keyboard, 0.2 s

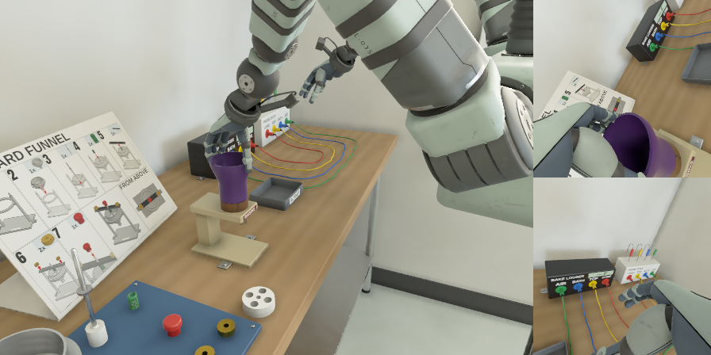R 106 217 1027, -50 86 -8, -17 0 99, 72, tips 13 -3 105, 20 81 106, 5 82 105, -9 34 56. L -74 276 705, 1 100 0, 70 -1 -71, 81, tips 10 8 103, 17 -90 104, 3 -85 105, -10 -86 102. Base. Camera 1289, -1 40 91, 100 3 0

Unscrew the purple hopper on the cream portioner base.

R> x1 L> a3 r1 w1 q24 x13
